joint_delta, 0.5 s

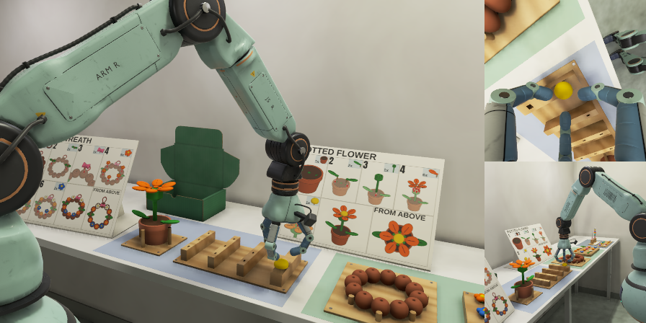R joints 25 42 93 5 40 -147, 474 -230 63, -1 1 -100, -47 88 1, 42, tips 0 -29 132, 25 15 132, -25 14 133. Torso joints 281. Base. Camera -310 -501 457, 88 42 -21, 44 -90 3

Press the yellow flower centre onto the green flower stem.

R501526488501486498499i500500500m500500500 B500500500
